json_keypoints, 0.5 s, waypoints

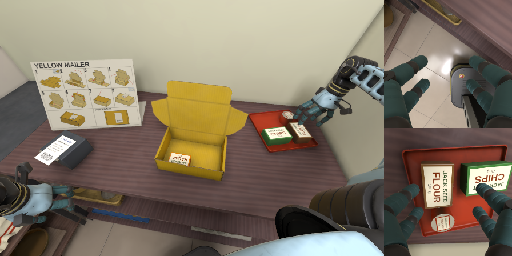R 350 -662 110, 5 20 -98, 31 93 21, 73, tips 18 -45 131, 19 44 131, -19 44 131, -19 -44 131. L 410 248 100, 21 0 -98, -1 -100 0, 53, tips 19 35 131, 19 -34 131, -19 -34 131, -19 34 131. Base. Camera 124 -35 574, 61 -28 -74, -42 -91 0
{"right": {"points": [343.8, -686.3, 227.8, 335.2, -704.7, 100.8, 364.2, -618.9, 120.2], "thumb": [18.5, -44.6, 131.0], "index": [18.6, 44.2, 131.3], "middle": [-18.6, 44.0, 131.4], "ring": [-18.6, -44.3, 131.3]}, "left": {"points": [384.8, 248.0, 217.8, 409.6, 211.5, 100.5, 410.1, 284.2, 100.5], "thumb": [18.8, 34.8, 131.0], "index": [18.6, -34.1, 130.8], "middle": [-18.6, -34.4, 130.9], "ring": [-18.6, 34.4, 130.9]}, "base": [0.0, 0.0, 0.000]}

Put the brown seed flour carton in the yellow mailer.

{"right": {"points": [345.2, -691.6, 149.8, 336.3, -711.0, 22.9, 368.5, -625.7, 41.7], "thumb": [18.5, -44.8, 131.0], "index": [18.6, 44.5, 131.3], "middle": [-18.6, 44.3, 131.4], "ring": [-18.6, -44.7, 131.3]}, "left": {"points": [384.8, 248.1, 217.8, 409.6, 211.3, 100.5, 410.1, 284.4, 100.5], "thumb": [18.8, 35.0, 131.0], "index": [18.6, -34.4, 130.8], "middle": [-18.6, -34.8, 130.9], "ring": [-18.6, 34.8, 130.9]}, "base": [0.1, 0.0, 0.000]}
